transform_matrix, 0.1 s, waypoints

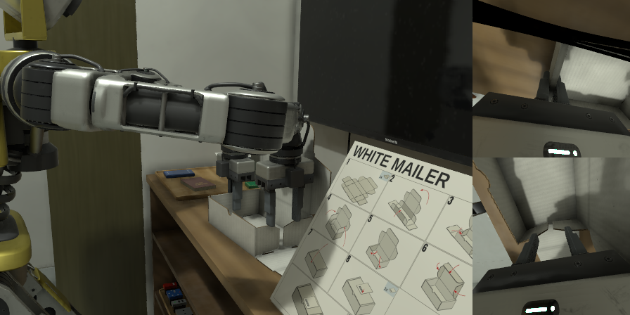R 477 -211 74, 1 1 -100, 100 -3 1, 52. L 484 4 38, 0 0 -100, -3 -100 0, 9. Base. Camera -70 -965 414, 49 85 -22, 87 -50 1
right matrix: 0.029 0.999 0.014 0.477 0.999 -0.029 0.013 -0.211 0.013 0.014 -1.000 0.074; gripper: 0.052
left matrix: 1.000 -0.031 0.000 0.484 -0.031 -1.000 -0.002 0.004 0.000 0.002 -1.000 0.038; gripper: 0.009
base: 0.000 0.000 0.000

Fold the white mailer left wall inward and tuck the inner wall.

right matrix: 0.024 1.000 -0.007 0.474 1.000 -0.024 -0.002 -0.214 -0.002 -0.006 -1.000 0.058; gripper: 0.053
left matrix: 0.999 -0.033 -0.003 0.485 -0.033 -0.999 -0.001 0.003 -0.003 0.001 -1.000 0.006; gripper: 0.007
base: -0.001 0.000 -0.001
